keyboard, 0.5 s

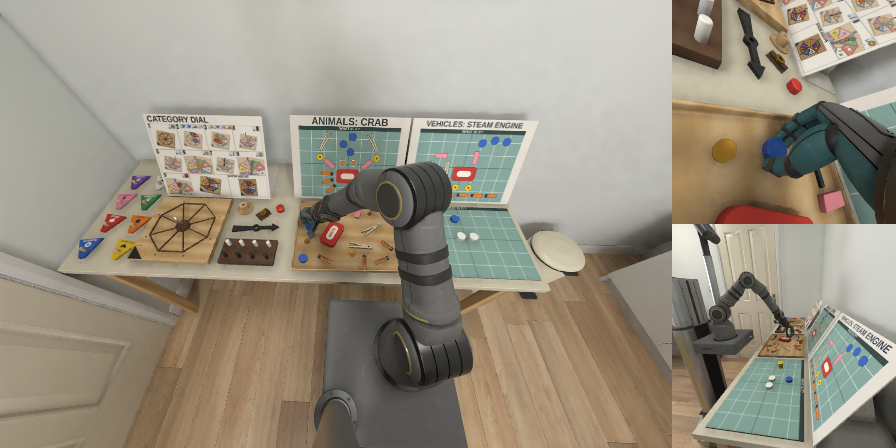R -94 682 449, 0 100 0, -70 1 72, 26, tips 13 19 105, 17 59 106, 3 57 106. Base. Camera 700, 0 83 56, 100 0 0

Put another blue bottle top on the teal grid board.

> d10 r25 w1 e1 x16 thumb 1 9 -2 index 0 -5 -2 middle 0 -1 -1
